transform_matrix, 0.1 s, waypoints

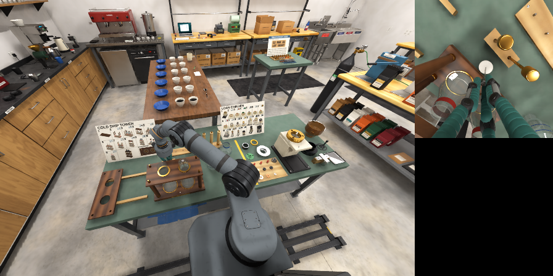R 581 288 125, -6 0 -100, 100 0 -6, 12. Base. Camera 18 151 952, 66 -16 -73, -23 -97 0
matrix: 0.003 0.998 -0.063 0.581 1.000 -0.002 0.004 0.288 0.003 -0.063 -0.998 0.125; gripper: 0.012
base: 0.000 0.000 0.000

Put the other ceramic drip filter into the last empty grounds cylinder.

matrix: -0.006 0.998 -0.065 0.581 1.000 0.006 0.003 0.287 0.003 -0.065 -0.998 0.159; gripper: 0.007
